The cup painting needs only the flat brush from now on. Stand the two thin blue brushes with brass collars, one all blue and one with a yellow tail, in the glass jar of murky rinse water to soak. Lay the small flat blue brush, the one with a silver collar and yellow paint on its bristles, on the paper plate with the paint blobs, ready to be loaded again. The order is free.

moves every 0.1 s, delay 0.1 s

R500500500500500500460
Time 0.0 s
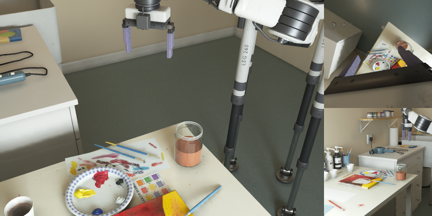C535 R491602462500600500595500469110e571564426

R498503499499498500460
R496508496498494499460
R493513493497489498500
R490518491496485498460
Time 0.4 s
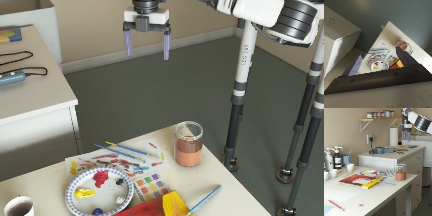C535 R490604460501600498597498475090e570564426

R489521490495483498460
R489521490494482498460
R488521489494482498460
R488522490494482498460
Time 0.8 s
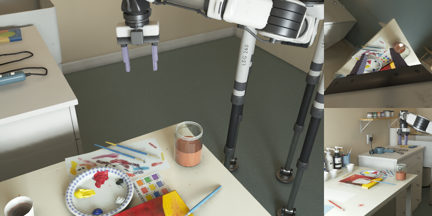C535 R485613456506599491600494500059e566565428

R489522490495482498464
R489522490495483498500
R489522490495483498500
R489523490494482497500
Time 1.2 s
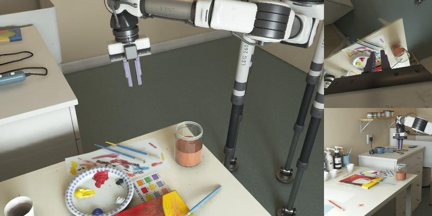C535 R481621452511598487597492524015e559567431

R490522490494482497500
R490522491494483498500
R490523491495483498500
R490523491495482498500
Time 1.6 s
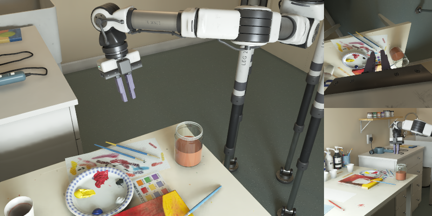C535 R475632448520596482585492552015e552572436

R490524492494482498500
R491523492494482498500
R491524492495483498500
R492524492495483498500
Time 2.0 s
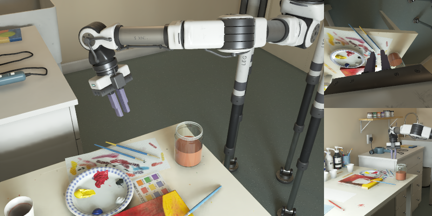C535 R472641445528594481570494571015e544578441

R493524494494483498500
R494523495494483498500
R495522496496487498500
R497520497497491499500
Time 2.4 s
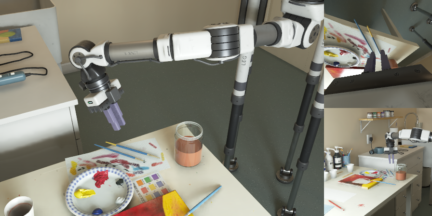C535 R469651442536592482549498587015e537586447

R498514498498495499500
hold
R500501500
hold
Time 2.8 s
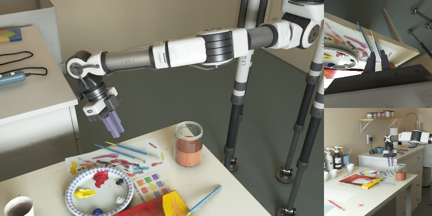C535 R468657441539590482541500591015e534591450

hold
R500507500500500501500
R500517499
R500521498
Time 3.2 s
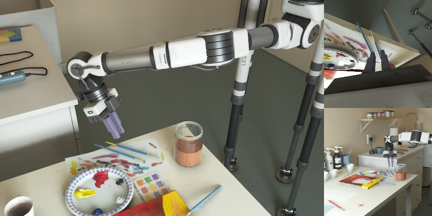C535 R468659441538591482541500591015e535591449

R499518499
R499513500500499501500
R500510500
R500505500
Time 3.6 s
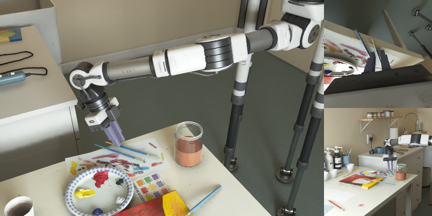C535 R468666441538591483540500591015e534596450

hold
R500500500500500500484
R500500500
hold
hold
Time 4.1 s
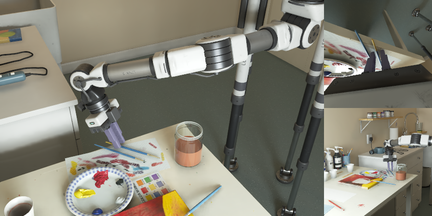C535 R468667440538591483540501592011e534596449

hold
hold
R500494500
R500488500
R501479500501498504500
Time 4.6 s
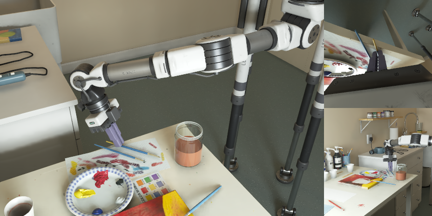C535 R468666441538591483540501592004e534596449

R501472499501496508500
R503465498501494512500
R504461498502493515500
R506458497502492516500
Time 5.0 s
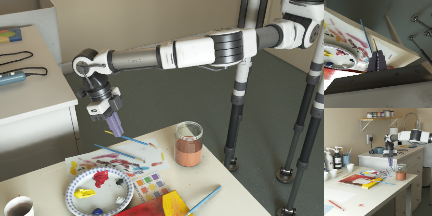C535 R468657440531594485537503593004e541587442

R508458496502491516500
R509459496502491516500
R511460494502491517500
R514461493502492517500
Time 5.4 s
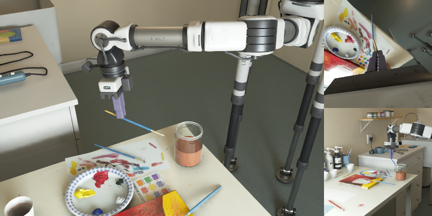C535 R471637439506599490522508597004e557574430

R516461492502492516500e546490479
R518463491502491516500e547496480
R520465489502491516500e549496483
R523467488502492516500e550505483
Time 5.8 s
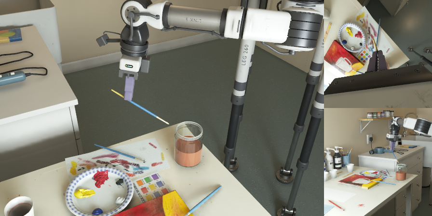C535 R478620435482598492507509599004e577569421

R526469486502492516500e551510484
R529474484502492517500e555508488
R531479484502492516500e557508492
R531488485501492515500
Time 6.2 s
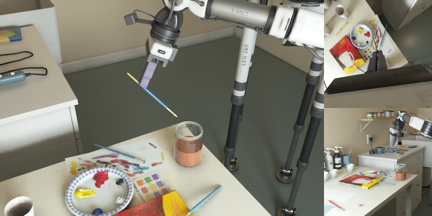C535 R489607429459591491492506600004e599571415

R528497485501493514500
R519506490501495511500
R510511495501496507500
R504509498501498503500
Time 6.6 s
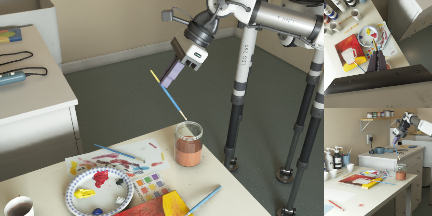C535 R500605423442581488482501598004e620577413

hold
hold
hold
hold
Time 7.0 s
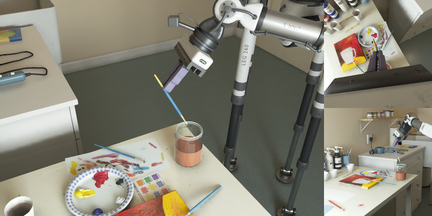C535 R501607423440579488480500598004e623579413

R500501500
hold
R500502500
hold
hold
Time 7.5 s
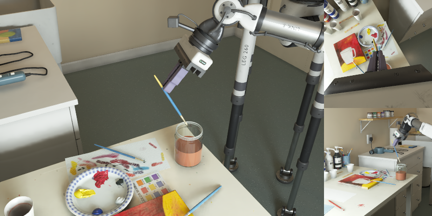C535 R501607423441579488480500598004e623579413

hold
R502511500
R504524501
R508535502500499501500
R512540504
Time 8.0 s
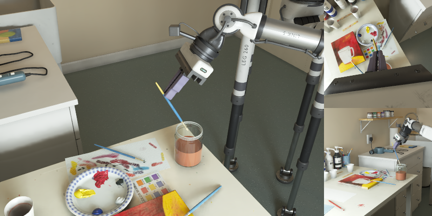C535 R503614423440579488480500598004e624582412

R514539504
R513536504
R510529503
R506521502
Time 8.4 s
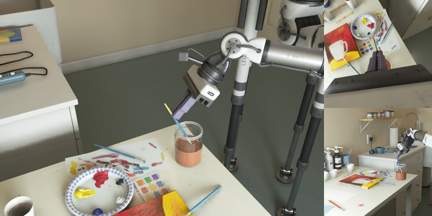C535 R508631425440579487479500598004e631590412

R504515501
R503511501501500500515
R501506500
hold
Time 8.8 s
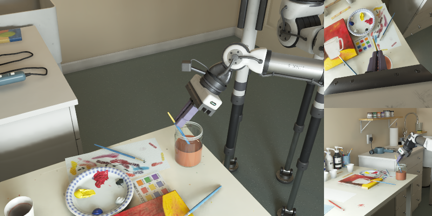C535 R510636425440579487479500598004e633594413

hold
hold
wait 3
R500499500
hold
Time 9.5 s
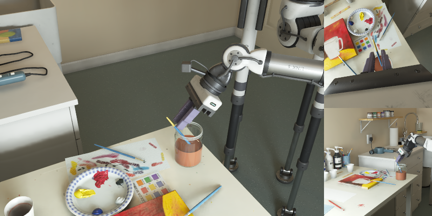C535 R510637425440579488479499598019e633595413

hold
hold
R508492497500499499500
R516486491500497499500
R519489478501493497500
